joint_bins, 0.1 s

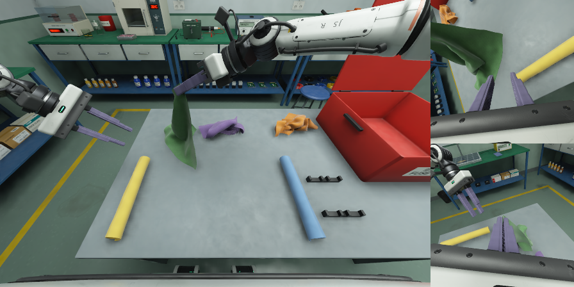R joints 114 21 -115 82 -21 30 -35, 561 106 1083, 19 83 -52, 89 -37 -26, 2. L joints 96 76 -93 98 -60 69 -101, 480 297 968, 20 -56 -80, -83 34 -44, 40. Torso joints 332. Base. Head 0 48. Camera 149 0 1299, 67 0 -74, 0 -100 0

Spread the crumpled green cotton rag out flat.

132 133 130 133 126 133 125 0 125 130 127 128 136 126 133 86 128 128 128 128 128 128
